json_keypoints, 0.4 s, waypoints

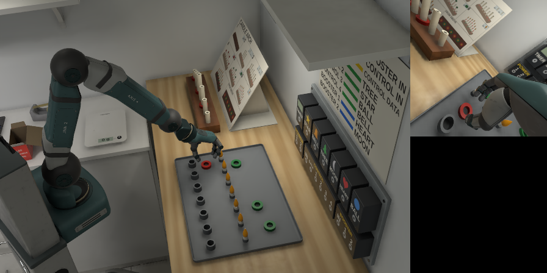R 498 -155 53, 0 0 -100, 93 -36 0, 42, tips 15 18 124, 24 76 126, 6 75 125. Base. Camera -260 -1078 1131, 49 59 -64, 73 -68 -7
{"arm": {"points": [497.9, -154.7, 173.1, 468.9, -143.4, 53.2, 526.6, -166.0, 53.1], "thumb": [15.2, 18.5, 124.1], "index": [24.2, 75.6, 125.6], "middle": [6.1, 75.5, 125.4]}, "base": [0.0, 0.0, 0.000]}

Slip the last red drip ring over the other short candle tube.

{"arm": {"points": [498.0, -154.8, 137.6, 476.0, -146.2, 17.7, 519.9, -163.4, 17.6], "thumb": [15.3, 25.8, 124.1], "index": [24.2, 66.2, 125.6], "middle": [6.0, 66.8, 125.5]}, "base": [-0.6, 0.0, 0.000]}
